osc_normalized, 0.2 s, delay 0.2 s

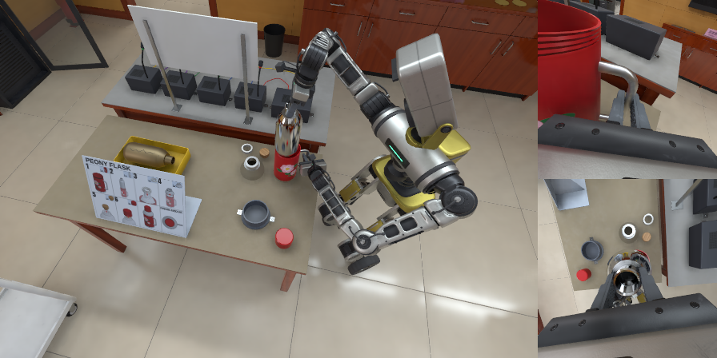R 389 -272 444, 22 -12 -97, -47 -88 0, 41. L 271 -278 110, -17 -92 -34, -98 18 0, 12. Base. Camera 724 345 1089, -21 -49 -85, -93 36 2

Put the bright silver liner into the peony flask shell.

[-0.027, -0.019, -0.010, -0.003, -0.001, -0.032, 0.44, 0.000, 0.000, 0.000, 0.000, 0.000, 0.000, 1.00, 0.000, 0.000, 0.000]
